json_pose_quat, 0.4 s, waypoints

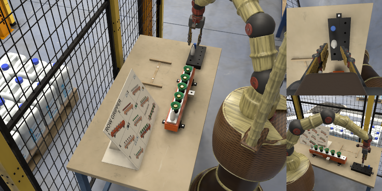R 601 -402 952, 1 0 -100, -94 -33 -1, 42. Base. Camera -142 1054 2136, 44 -54 -72, -79 -61 -2
{"arm": {"position": [0.601, -0.402, 0.952], "rotation": [0.001, -0.816, 0.578, -0.004], "gripper": 0.042}, "base": [0.000, 0.000, 0.000]}

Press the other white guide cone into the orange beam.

{"arm": {"position": [0.601, -0.402, 0.932], "rotation": [0.002, -0.816, 0.579, -0.004], "gripper": 0.041}}
